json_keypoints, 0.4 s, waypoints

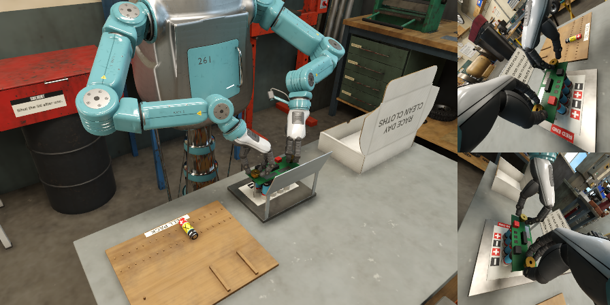R 425 -85 978, -1 -1 -100, 66 75 -1, 21, tips 13 29 124, 26 62 126, 6 67 126. L 433 51 978, -1 1 -100, -75 67 1, 19, tips 24 -31 124, 23 -67 125, 3 -64 125. Base. Camera 994 -622 1557, -66 51 -55, 61 79 0
{"right": {"points": [425.4, -83.7, 1098.0, 411.3, -100.7, 978.3, 438.2, -69.9, 977.7], "thumb": [13.1, 28.8, 123.9], "index": [26.5, 62.1, 125.5], "middle": [5.7, 67.3, 126.3]}, "left": {"points": [434.4, 50.4, 1098.4, 418.4, 64.2, 978.6, 447.8, 38.0, 978.2], "thumb": [23.6, -31.4, 123.9], "index": [23.4, -67.2, 125.2], "middle": [3.5, -64.3, 124.9]}, "base": [0.0, 0.0, 0.000]}

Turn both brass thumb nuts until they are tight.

{"right": {"points": [427.6, -85.4, 1096.2, 419.3, -109.5, 976.3, 435.2, -62.3, 976.0], "thumb": [14.6, 24.9, 124.2], "index": [23.8, 69.4, 124.9], "middle": [6.7, 69.2, 125.2]}, "left": {"points": [433.9, 50.1, 1096.1, 412.5, 57.7, 976.2, 454.8, 43.9, 976.0], "thumb": [22.5, -27.6, 123.7], "index": [23.2, -68.0, 124.9], "middle": [3.4, -66.9, 124.9]}, "base": [0.1, 0.2, 0.000]}
